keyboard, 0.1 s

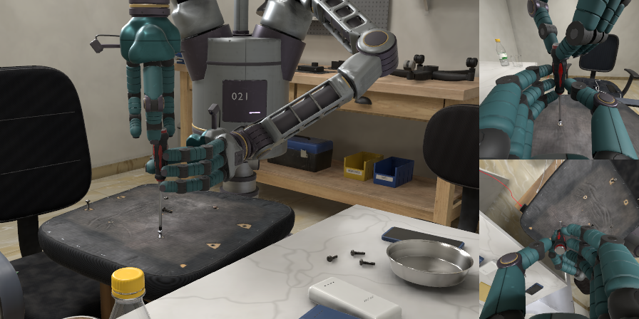R -183 241 1225, 1 100 -1, -19 1 98, 35, tips 0 -33 232, 37 30 235, 0 31 235, -37 30 234. L -163 336 1238, -60 1 -80, -80 0 60, 18, tips 0 26 232, 37 -27 235, 0 -21 235, -37 -14 234. Camera 461, 0 25 97, 100 -1 0

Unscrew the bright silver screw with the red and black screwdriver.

R> x10 L> x15
